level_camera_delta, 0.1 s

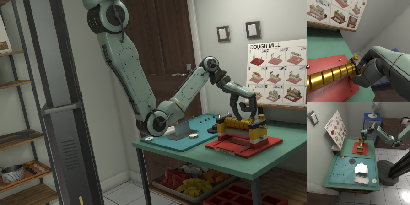R 326 390 1349, 0 100 0, 95 0 -31, 16, tips 20 30 148, 21 79 149, 8 52 89, -13 48 80. Base. Camera 1300, -3 20 98, 99 16 0

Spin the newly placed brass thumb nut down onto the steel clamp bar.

R506500479501496500501t500500500i500503501m500500500r500500500 B500500500
